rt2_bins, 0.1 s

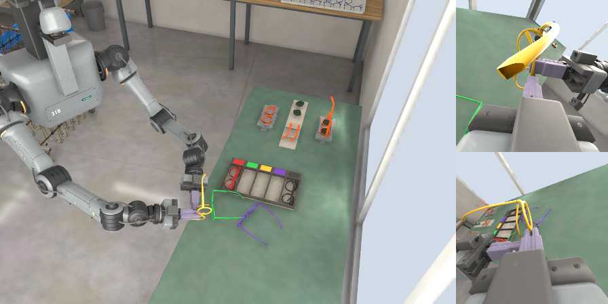R 750 66 158, 51 80 -30, 74 -59 -32, 4. L 714 89 144, 71 -63 -31, -55 -77 31, 0. Base. Camera 1397 -456 1262, -50 52 -69, 71 70 2

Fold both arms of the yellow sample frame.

0 128 128 128 128 128 128 255 121 131 133 128 128 128 255 128 128 128
